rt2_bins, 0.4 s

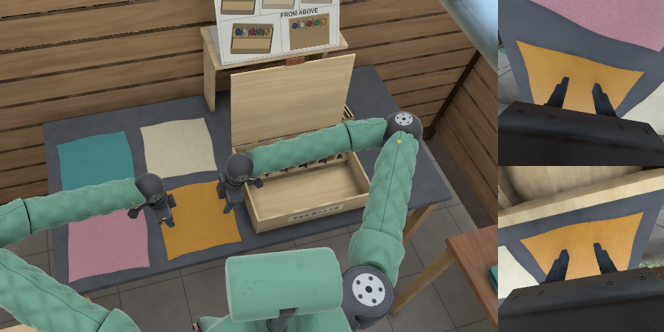R 576 -72 53, 1 21 -98, -100 4 0, 48. L 584 117 52, -1 -21 -98, 100 -4 0, 45. Base. Camera -148 207 1450, 50 -24 -83, -34 -94 7

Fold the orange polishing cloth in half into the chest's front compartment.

0 128 128 110 128 128 128 145 128 128 111 128 128 128 151 128 128 128
